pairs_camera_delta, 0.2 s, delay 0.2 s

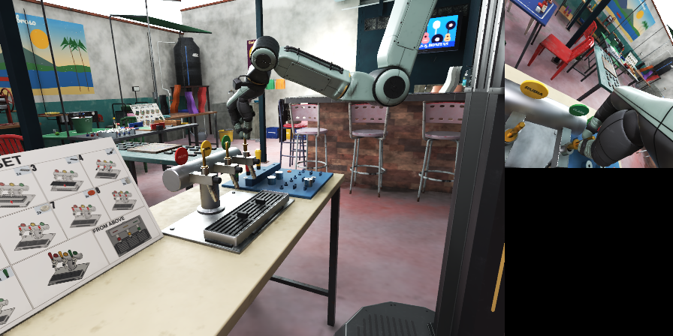R -25 -110 937, 15 91 40, -63 -22 74, 0, tips 20 45 149, 22 66 150, 8 55 75, -14 52 67. Base. Camera 1149, -4 -97 -25

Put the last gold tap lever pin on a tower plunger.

position x=+0 y=+3 z=+2 thumb thumb_x=+3 thumb_y=+12 thumb_z=-3 index index_x=+2 index_y=-12 index_z=-4 middle middle_x=+0 middle_y=+0 middle_z=+0 ring ring_x=+0 ring_y=-1 ring_z=+0 | base forward=+0 left=+0 turn_left=+0.0
